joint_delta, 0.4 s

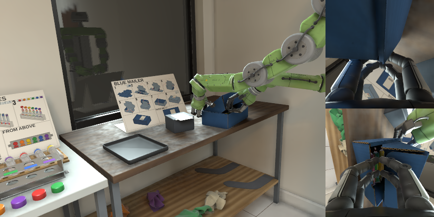R joints -36 -19 50 69 -6 -66 50, 563 52 98, 74 13 -66, 66 11 75, 0, tips 18 -8 145, 18 6 146, -18 7 145, -18 -6 146. L joints 3 32 15 39 52 -73 -69, 733 115 56, 45 -44 -78, -9 84 -54, 0, tips 18 7 143, 18 -2 144, -18 -5 144, -18 4 144. Torso joints 713. Base. Camera -193 1088 426, 77 -59 -24, -62 -78 -7

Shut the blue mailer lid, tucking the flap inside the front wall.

R495469534530532450497526t500481502i500520502m500519502r500480502 L500501498499499502496500t500474484i500539470m500539471r500461470 B500500500
